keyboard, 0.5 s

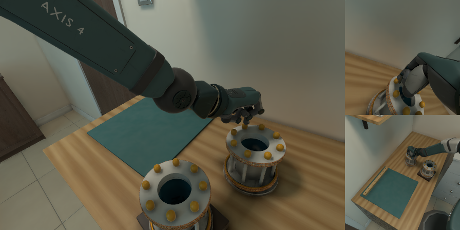R 148 283 348, 32 93 19, 89 -36 26, 0, tips 21 44 80, 17 48 124, 6 44 74. Base. Camera 425, -7 57 82, 99 13 0

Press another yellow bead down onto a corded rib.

> f10 k1 j3
